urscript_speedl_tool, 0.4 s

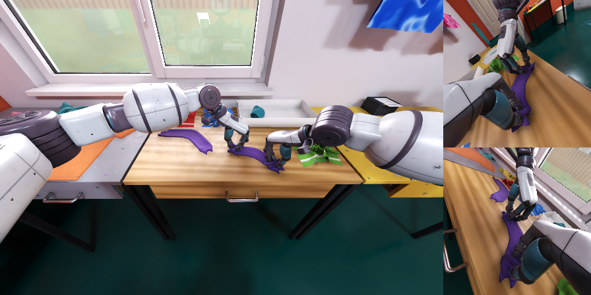R 210 439 414, 0 100 1, -55 -1 84, 19, tips 21 30 154, 30 71 155, 6 68 155. L 63 439 493, 1 100 1, -100 1 -1, 2, tips 21 -43 154, 30 -65 155, 6 -66 155. Base. Head 0 42. Camera 1221, 0 67 74, 100 0 0

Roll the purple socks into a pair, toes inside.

speedl(in_tool([0.000, 0.009, -0.001, 0.00, 0.00, 0.00]), a=5) # right
rq_move(230) # right
set_thumb([0.000, 0.000, 0.000]) # right
set_index([0.000, -0.014, 0.001]) # right
set_middle([0.000, -0.010, 0.000]) # right
speedl(in_tool([-0.001, -0.008, 0.000, 0.00, 0.00, 0.00]), a=5) # left
rq_move(255) # left
set_thumb([0.003, -0.025, -0.008]) # left
set_index([-0.002, 0.017, -0.006]) # left
set_middle([0.000, 0.007, -0.002]) # left
set_base([0.000, 0.000, 0.000])
set_head([0.00, 0.00])
